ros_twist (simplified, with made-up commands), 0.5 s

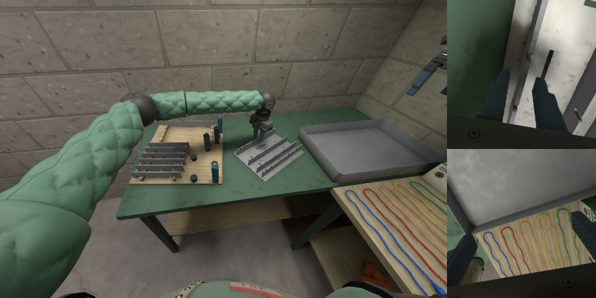R 624 -714 350, 0 0 -100, 0 -100 0, 110. L 762 -209 50, 0 0 -100, -82 -58 0, 28. Base. Head -2 43. Camera 145 -10 568, 72 -2 -69, -3 -100 -1

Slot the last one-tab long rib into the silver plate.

right_twist: {linear: {x: 0.000, y: 0.000, z: 0.000}, angular: {x: 0.00, y: 0.00, z: 0.00}}
right_gripper: {position: 0.110}
left_twist: {linear: {x: 0.017, y: 0.040, z: 0.107}, angular: {x: 0.00, y: 0.00, z: -0.10}}
left_gripper: {position: 0.028}
cmd_vel: {linear: {x: 0.000, y: 0.000}, angular: {z: 0.000}}
head: {pan: 0.00, tilt: 0.00}
